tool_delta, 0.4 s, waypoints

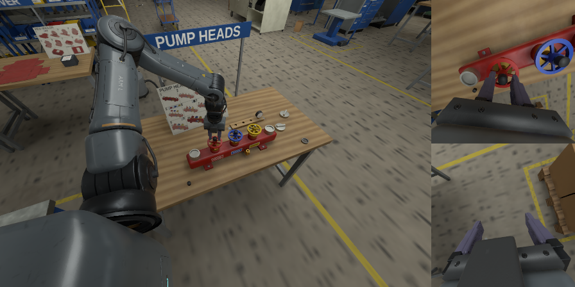R 239 746 -238, 46 88 13, 26 0 -96, 94. L -3 590 510, 0 100 1, 99 0 -13, 34. Base. Head 75 52. Camera 1594, 0 78 62, 100 0 0

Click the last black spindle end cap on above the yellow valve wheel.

R500500500 L499499486500499502500 B500500500 E500500
